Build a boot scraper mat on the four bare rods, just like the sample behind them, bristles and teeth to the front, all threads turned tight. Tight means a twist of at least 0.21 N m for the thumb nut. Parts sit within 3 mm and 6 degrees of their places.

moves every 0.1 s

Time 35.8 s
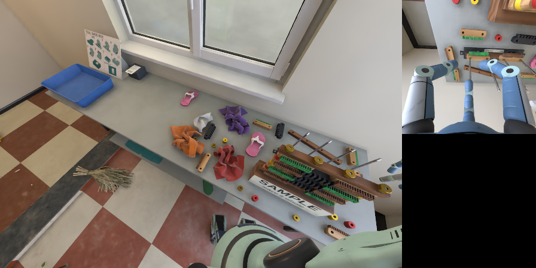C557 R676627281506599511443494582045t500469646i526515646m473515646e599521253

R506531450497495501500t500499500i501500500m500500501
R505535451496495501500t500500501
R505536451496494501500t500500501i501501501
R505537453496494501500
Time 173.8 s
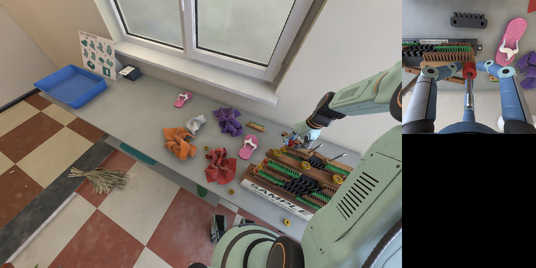C557 R612647333499600500447499585035t500475646i522513646m478513646e579525278

hold
hold
hold
hold
R500495500
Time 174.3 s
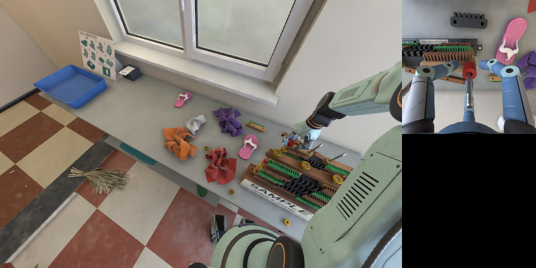C557 R612647333499600500447499585044t500470646i526515646m474515646e579525278

R500487500
R500469500
R501453499t500499500i501501500m499500500
R507446493
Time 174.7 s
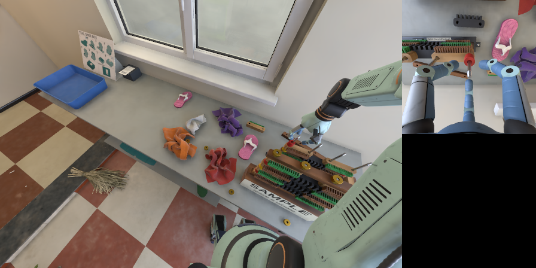C557 R613631332499600501447499585045t500469646i527515646m474515646e576520272

R515450485
R527464474
R537481464
R541493459
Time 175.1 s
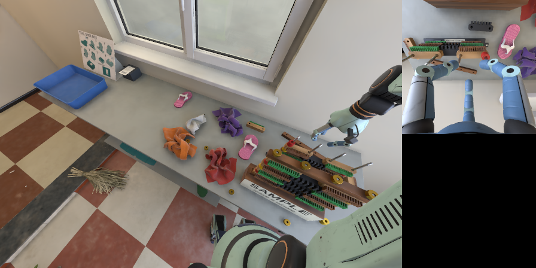C557 R624618322499600501447499585046t500469646i527516646m474515647e575514262

R542501456
R539508455
R536515454
R533521453
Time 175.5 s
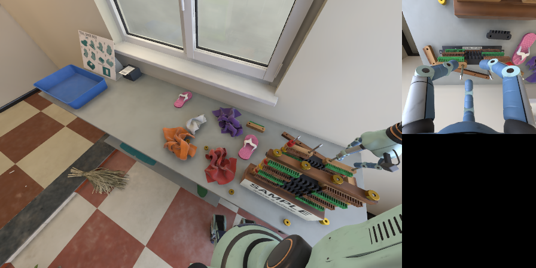C557 R643622299499600501447498585046t500469646i527516646m474515647e581514257

R530525454
R526531455
R522537457
R516543461
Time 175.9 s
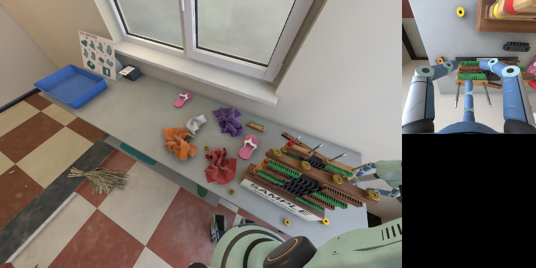C557 R654636280499600501447499585046t500469646i527516646m473515647e591517255

R511547463
R507549464499500498500
R503550464
R496549464
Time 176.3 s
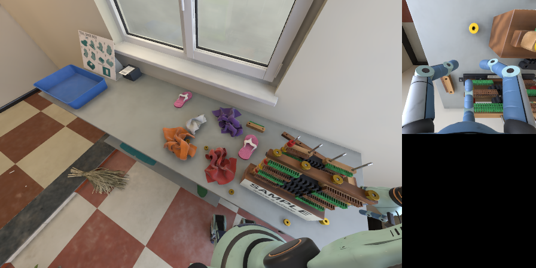C557 R656658264500600500447500585046t500469646i527516646m473515647e604524254

R490548466
R489543473
R491539481
R494528489
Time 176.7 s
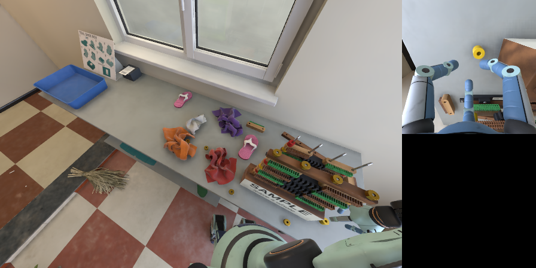C557 R652676253500600500447500585046t500469646i527516646m473515647e615533252

R497517494500500500500
R498507498
R499502500
hold
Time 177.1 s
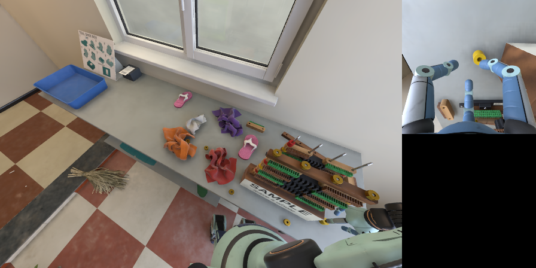C557 R652679252500600500447500585046t500469646i527516646m473515647e618536252

R500500500
R500500500500499500500
R498500500500495501500
R495499500500490502500
R493499500500482503500
